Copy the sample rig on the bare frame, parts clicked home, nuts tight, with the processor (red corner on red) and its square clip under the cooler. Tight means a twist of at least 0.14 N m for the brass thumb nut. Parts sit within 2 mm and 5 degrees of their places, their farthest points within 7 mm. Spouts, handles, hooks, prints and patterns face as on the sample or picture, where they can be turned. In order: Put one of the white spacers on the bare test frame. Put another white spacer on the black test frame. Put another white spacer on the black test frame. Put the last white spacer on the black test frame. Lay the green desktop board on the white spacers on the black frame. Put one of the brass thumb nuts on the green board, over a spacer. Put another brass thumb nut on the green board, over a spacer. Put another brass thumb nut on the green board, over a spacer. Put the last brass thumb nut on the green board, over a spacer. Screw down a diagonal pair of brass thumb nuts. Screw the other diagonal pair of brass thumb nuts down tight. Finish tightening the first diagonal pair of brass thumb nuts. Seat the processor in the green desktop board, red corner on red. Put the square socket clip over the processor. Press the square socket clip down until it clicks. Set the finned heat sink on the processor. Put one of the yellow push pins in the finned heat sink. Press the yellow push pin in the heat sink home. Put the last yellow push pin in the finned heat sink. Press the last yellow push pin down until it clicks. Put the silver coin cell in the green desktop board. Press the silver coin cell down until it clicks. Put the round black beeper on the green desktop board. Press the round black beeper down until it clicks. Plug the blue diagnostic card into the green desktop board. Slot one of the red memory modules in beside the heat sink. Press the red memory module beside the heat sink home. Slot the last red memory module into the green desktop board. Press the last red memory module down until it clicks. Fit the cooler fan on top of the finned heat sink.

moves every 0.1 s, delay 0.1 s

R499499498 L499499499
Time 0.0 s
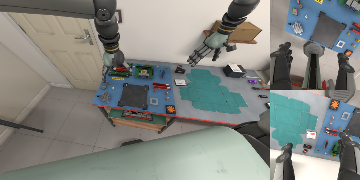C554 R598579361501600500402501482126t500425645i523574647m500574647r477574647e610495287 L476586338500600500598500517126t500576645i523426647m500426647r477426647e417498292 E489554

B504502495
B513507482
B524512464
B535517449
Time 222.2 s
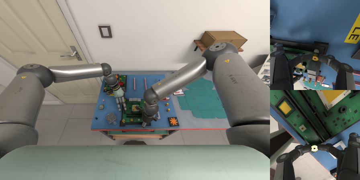C554 R521663302502600504556496583013t500483629i523594637m500513630r477591639e574548321 L477662342530594482508517598013t500517629i523408638m500487630r477408638e401564313 E500554

R501499499499525500500i500494504 L501499500500524500500i500502501m500528478
R501500499499525500500 L501499500500525500500i500502501r500506503
R500500499500525501500i500495503m500472478r500496502 L501499499500525500500r500505503
R500499499500525500500r500495503 L501499499500525500500
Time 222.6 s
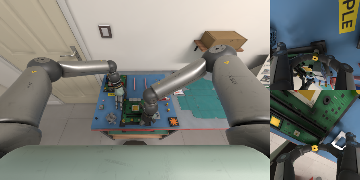C554 R521663302503600502582496557013t500483629i523588641m500513630r477589640e575550321 L477662342521594472543517589013t500517629i523414642m500487631r477413641e411560318 E500554

R500499498500525500500r500494503 L501499499500525500500r500505502
R500500498500525500500i500498501r500495503e503503500 L501499499500525500500
R500499498500524501500 L501499499500523500500
R500499498500518501500i500498501r500496502 L501499499500518500500r500504502
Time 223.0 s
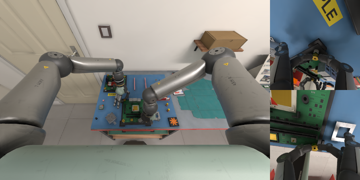C554 R521664301504600501597496523013t500483629i523584642m500513630r477583643e576552321 L477662342510594467572516567013t500517629i523416643m500487631r477419643e422557321 E500554

R500499498500512500500i500498501r500498501 L500499499500512500500
R499499498500508500500 L500498498500508500500
R499499498500506500500 L500498498500506500500
R500499498500505501500 L500499498499506500500
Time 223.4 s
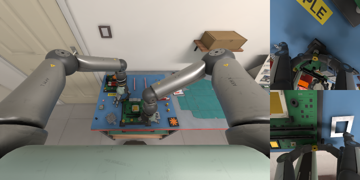C554 R521664301504600501600496506013t500483629i523583643m500514630r477581644e576553320 L477662343504594466582516554012t500517629i523416643m500487631r477422645e428555322 E500554

R500499498500505501500i500498501r500499500 L500499498499505500500
R499500498500504500500 L500499498500503501500
L500499497500502500500
Rr500498501 L500499497500501500500
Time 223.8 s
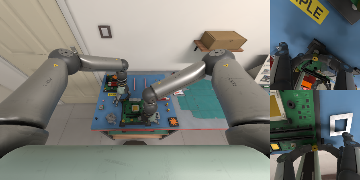C554 R521664301504600500600496500013t500483629i523581644m500514630r477579644e576554320 L477663343501594465585517549012t500517629i523416643m500487631r477422645e431554323 E500554

R500499498500501501500
hold
hold
R499499498500509500500 Lt500485491i500496498m500523484
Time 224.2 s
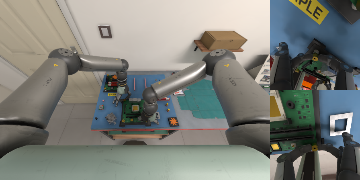C554 R521664301504600500600496500013t500483629i523581644m500514631r477578645e577554320 L477662343501594465586517549012t500517629i523416643m500487631r477422645e431554323 E500554

R499499498500519500500 Lt500495497i500499499m500509495
R499499498500523500500 Lt500501500i500501500m500500501
R499499498500522500500 L500499497500498500500i500501501m500499500
R499499498500517501500 L500499497500485500500t500501500i500503502
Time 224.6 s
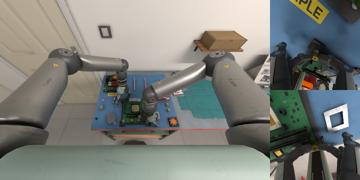C554 R521664301504600499597496474013t500483629i523581644m500514631r477578645e578555320 L477662343501594465586517549014t500517629i523416643m500486631r477422645e431554323 E500554

R499499498500512501500 L499499497500471500500t500501500m500499500
R499499498500509500500 L498500497500465500500t500503500i500497499m500497500r500495498
R498500498500507500500e498500500 L498500497500464500500t500505500i500495497m500495500
R498500497500506500500 L499499497500464500500m500495499
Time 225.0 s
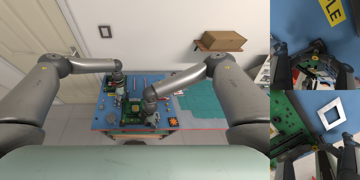C554 R521663301504600499591496459013t500483629i523581644m500514631r477578645e579556320 L477662342516594468558517579017t500519629i523416643m500484631r477420644e420558321 E500554

R499499497500505501500 L500499497501464500500t500501500i500492495m500498500r500491495
R499499497500504501500 L500499497501464500500i500490493r500488493e468510486
L500499497500466500500t500498500i500493495m500501500r500485490
Ri500499500m500471477 L500499498500479500500i500490492r500488491
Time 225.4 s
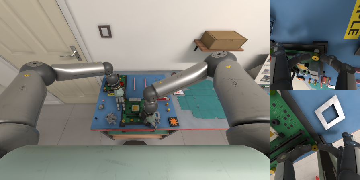C554 R521663301504600498589496454013t500483629i523581644m500514631r477578645e579556320 L478662342529594481510517598023t500521629i523408638m500481631r477409639e404563315 E500554

R498500498500501500500 Li500492493r500491493
L500499499500499500500i500494495r500496496
Ri500498501 Li500496496r500497497
hold
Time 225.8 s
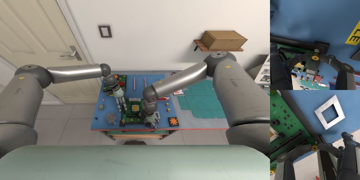C554 R521663301504600498588496454013t500483629i523580644m500514631r477578645e579556320 L477662342532594485497517599021t500520629i523399631m500482631r477400631e399564312 E500554

Lr500498498
Rt500514491i500499500m500476483
Rt500505498i500501500m500491496 L500499499i500499499r500499499
Rt500499500m500499500
Rm500501500
R499500498t500499500
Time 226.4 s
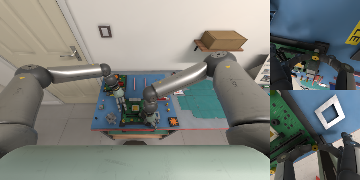C554 R521663301504600498588496453014t500483629i523579645m500514631r477578645e579556320 L477662342532594485497517599021t500520629i523398629m500482631r477398629e399564313 E500554

Rt500498500m500500499
Rt500496500m500502500
Rt500495500m500503500
Rt500495500
Rt500495500
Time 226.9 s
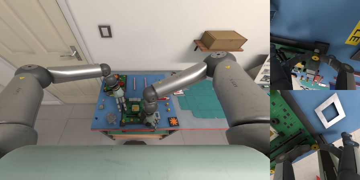C554 R521663301503600498588496453021t500479629i523579645m500518631r477578645e579556320 L478662342532594485497517599021t500520629i523398629m500482631r477398629e400564313 E500554

hold
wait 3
Rt500499501 Lt500496500m500504500
Lt500495500m500505500
Lm500505500
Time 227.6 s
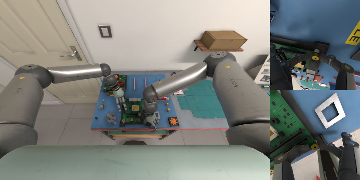C554 R521663301503600498588496453024t500477628i523579645m500519631r477578645e579556320 L478662342532594485497517599020t500520629i523398629m500482631r477398629e400564313 E500554

Lt500501499m500506499
Rt500499502 Lt500500499m500501499
Lt500493495i500502502m500512493r500503503
Rt500500502 Lt500485490i500504503m500521485r500505504
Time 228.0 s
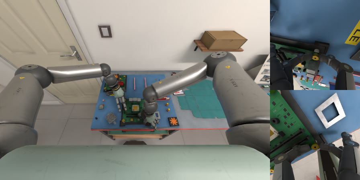C554 R521663301503600499588496453024t500477628i523579645m500519631r477578645e579556320 L478662342532594485498517599015t500519630i523398629m500487631r477398629e400564313 E500554

Rt500500501 Lt500480486i500506505m500527479r500506505
R501498500 Li500506505r500506505
R501493500 Lt500481488i500506505m500527481r500506505
R501487499 Lt500484491i500507505m500522486r500507505
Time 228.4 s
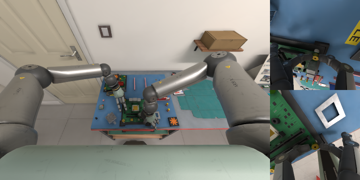C554 R521663301503600499588496453024t500477630i523579645m500519631r477578645e579555320 L478662342532594485498517599014t500518629i523403633m500487630r477403634e400564313 E500554

R501482499t500502499i500510494r500512493 Lt500488493i500507504m500517490r500507505
R500484499i500512493m500500499r500518489 Lt500490494i500507504m500515492r500507504
Ri500518488r500519488 L500500499500502500500i500507504r500507504
Ri500515489r500515490 L500500499500503500500i500506504r500507504
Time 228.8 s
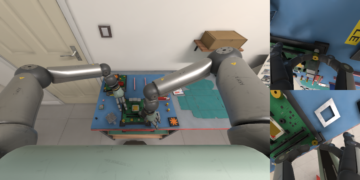C554 R521656301503600498588496453023t500478629i523586641m500519631r477586641e580551320 L478662342532594485497517599013t500518630i523411639m500487631r477411639e399564313 E500554

Rt500501500 L500499499500505500500i500506503r500507504
Ri500507495r500505496 L500499499500505500500t500488493i500506503m500517490r500506503
Rr500502498 L501499499500505500500t500486492i500506503m500520487
L501499499500504500500t500484490m500523484
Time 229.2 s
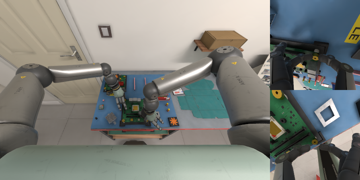C554 R521656301504600498588496453022t500479629i523601631m500519630r477601630e580551320 L477662342531594483504517599013t500518629i523418643m500487631r477419644e401564313 E500554

Rr500502498 L501499499500503500500t500482488i500503502m500525481r500502501
Ri500502498r500503497 Lt500481487m500528478
Lt500480486m500529477
hold
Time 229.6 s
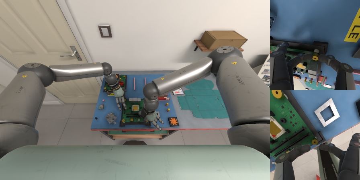C554 R521656301504600498588496453022t500479629i523601631m500519630r477600632e580551320 L477662342530594482507517598013t500517629i523422645m500487631r477422645e402563314 E500554

Rr500504496
R501499499r500503497
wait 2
Rr500503498
L501499498500502500500
Rr500503497 L501499499500510500500
L501499499500518500500
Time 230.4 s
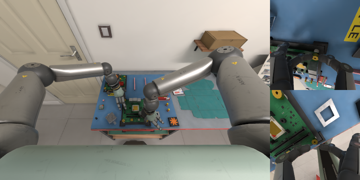C554 R521656301504600498588496453022t500479629i523601631m500519630r477601630e580551320 L478662342529594481510517598013t500517630i523422645m500487631r477422645e402563314 E500554

Rr500501499 L501499499500522500500
L501499500500522500500
L501499499500518500500
L500499499500513500500
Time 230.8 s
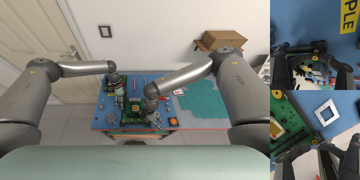C554 R521656301504600498588496453022t500479629i523601631m500519630r477603629e580551320 L477662342522594473538517591013t500517629i523422645m500487631r477422645e410561318 E500554

L500499499500509500500
L500499499500507500500
L501499498500506500500
L501499498500505500500
